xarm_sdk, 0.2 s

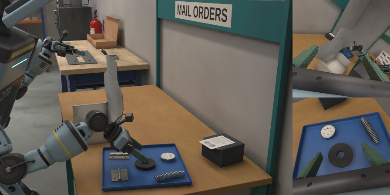R 640 -206 862, 74 14 -66, 19 -98 1, 96. L 288 413 1130, 72 -69 -7, -64 -70 32, 110. Base. Camera 652 -1312 1421, 0 95 -30, 100 -1 -1
right.set_servo_cartesian([640.5, -206.1, 861.9, 179.4, -48.6, 11.3])
right.set_gripper_position(742)
left.set_servo_cartesian([287.5, 413.1, 1130.2, 102.2, -71.0, 34.6])
left.set_gripper_position(850)
base.move(0.0, 0.0, 0.0)

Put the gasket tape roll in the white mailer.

right.set_servo_cartesian([642.5, -203.3, 857.7, 179.4, -48.6, 11.4])
left.set_servo_cartesian([287.5, 413.4, 1130.4, 102.2, -71.1, 34.6])
